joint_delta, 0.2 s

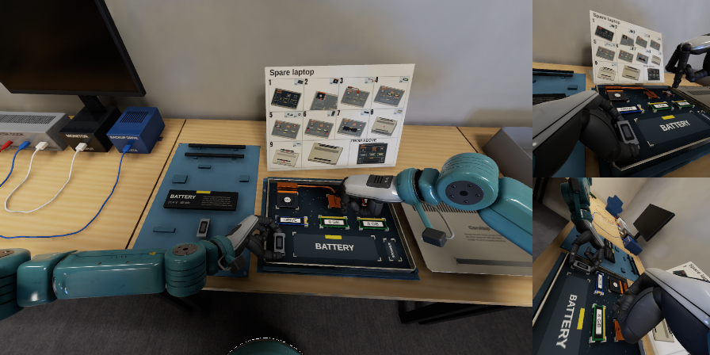R joints 42 58 -41 124 72 -56 -11, 447 -166 96, 7 12 -99, 50 86 14, 0, tips 21 44 81, 17 47 124, 6 43 75. L joints 48 41 -87 124 -9 -44 124, 393 -14 25, -1 -77 -63, -100 0 1, 29, tips 15 -16 125, 15 -76 125, 6 -45 63. Torso joints 225. Base. Camera 180 3 529, 63 3 -77, 4 -100 0

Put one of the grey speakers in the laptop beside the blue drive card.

Rt500500500i500501501m500500500 L497499501496497503501485t500492499i500508499m500500500 B500500500
